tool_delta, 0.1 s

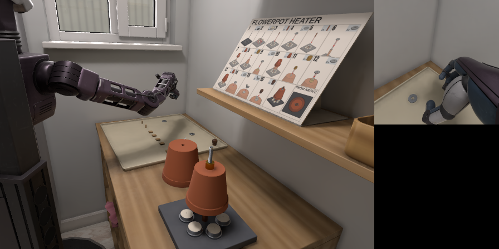R -95 360 1316, -37 87 33, 66 -1 75, 28, tips 13 11 91, 13 68 91, 5 36 62, -8 33 55, -18 33 50. Base. Camera 1319, 2 37 93, 100 -5 0

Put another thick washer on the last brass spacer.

R489500518500500500499t500500500i500500500m500500500r500500500l500500500 B500500500
